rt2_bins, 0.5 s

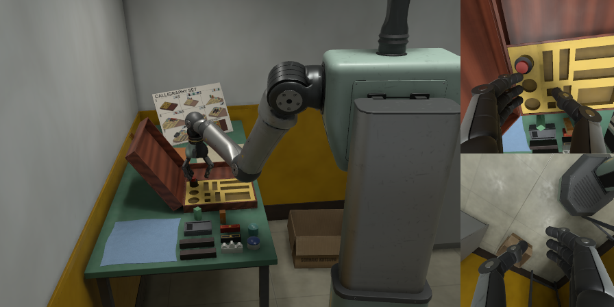R 470 -246 134, 0 0 -100, -77 64 0, 30, tips 0 -25 145, 23 23 147, 0 23 146, -23 23 146. L 479 589 105, 0 1 -100, 0 -100 -1, 47, tips 0 33 145, 23 -32 147, 0 -31 147, -23 -31 147. Base. Camera -906 260 858, 90 12 -42, 12 -99 -4

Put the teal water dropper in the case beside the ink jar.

0 128 128 128 128 128 128 194 128 128 128 128 128 128 128 128 128 128 128 128 78 82 128 128 128 58 159 128 128 128 128 128 128 128 128 128 128 128 128 128 128 128
